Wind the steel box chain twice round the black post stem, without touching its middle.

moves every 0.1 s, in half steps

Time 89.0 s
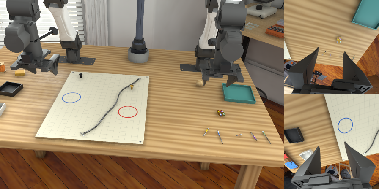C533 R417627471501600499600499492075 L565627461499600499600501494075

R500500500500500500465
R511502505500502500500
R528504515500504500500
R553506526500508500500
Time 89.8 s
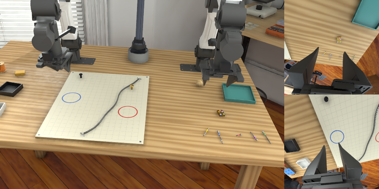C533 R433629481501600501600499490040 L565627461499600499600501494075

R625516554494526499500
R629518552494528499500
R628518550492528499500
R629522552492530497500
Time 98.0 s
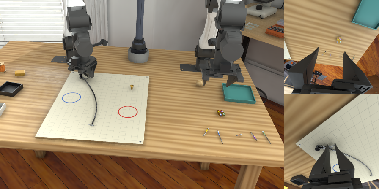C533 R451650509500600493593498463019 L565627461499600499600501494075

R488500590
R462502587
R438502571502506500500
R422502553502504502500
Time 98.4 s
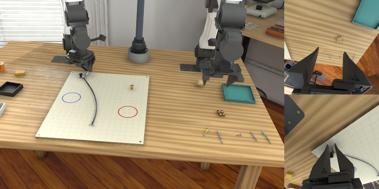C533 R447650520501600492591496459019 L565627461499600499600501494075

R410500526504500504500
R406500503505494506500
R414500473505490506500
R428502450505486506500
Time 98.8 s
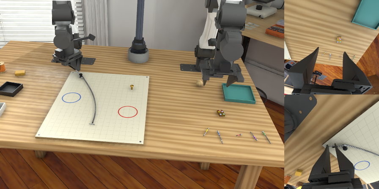C533 R433650521498600494588498453019 L565627461499600499600501494075

R451500425
R475500408
R505500401
R532500408
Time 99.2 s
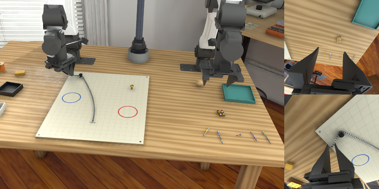C533 R429650508498600496591501458019 L565627461499600499600501494075

R558500425496496498500
R577500447
R588500478
R589500506498508498500
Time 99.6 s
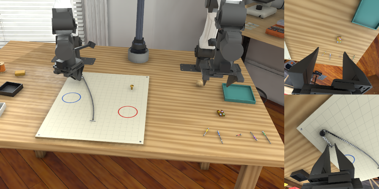C533 R440650501499600494593499463019 L565627461499600499600501494075

R581500537498510496500
R565500561
R539498576
R517500579
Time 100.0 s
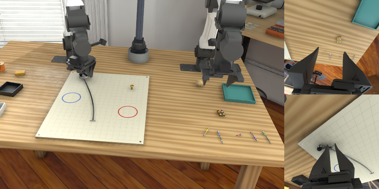C533 R449650510500600493593497462019 L565627461499600499600501494075

R498506571500510498500
R489514562
R491520547
R500522532
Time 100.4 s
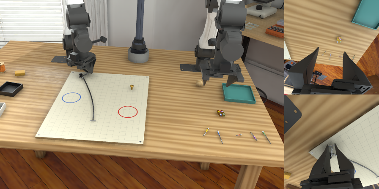C533 R448652520500600494592498460019 L565627461499600499600501494075

R504516518
hold
R506504497
R504502496498502498500
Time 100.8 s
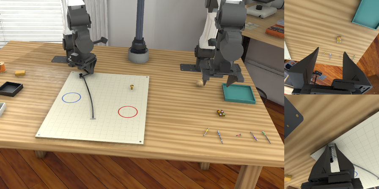C533 R448653521500600494591497460019 L565627461499600499600501494075

hold
hold
hold
R502498500500500498540
R502494500500502498540
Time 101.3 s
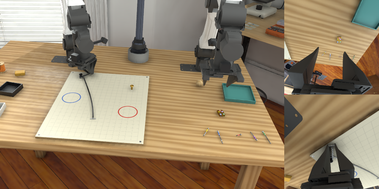C533 R448653521500600494591497459023 L565627461499600499600501494075

R502478502500500498540
R504456500500500500529
R509428495
R513406492
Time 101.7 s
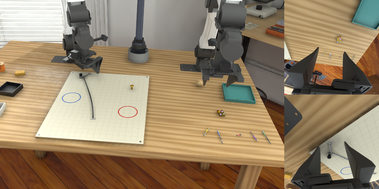C533 R450648519502600491591495460075 L565627461499600499600501494075

R513400492
R511404495
R508424499
R504444502
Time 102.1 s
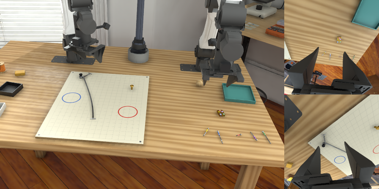C533 R453635515503599489592493461075 L565627461499600499600501494075

R501466508
hold
hold
hold
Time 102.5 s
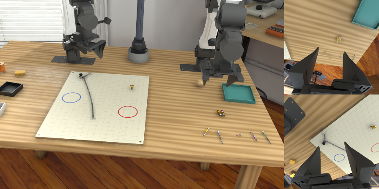C533 R454629515501600492592496460075 L565627461499600499600501494075

hold
hold
hold
hold
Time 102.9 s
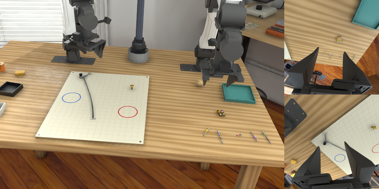C533 R454629515501600493592497460075 L565627461499600499600501494075

hold
hold
hold
hold
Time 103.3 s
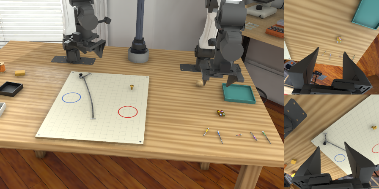C533 R454629515501600493592497460075 L565627461499600499600501494075

done
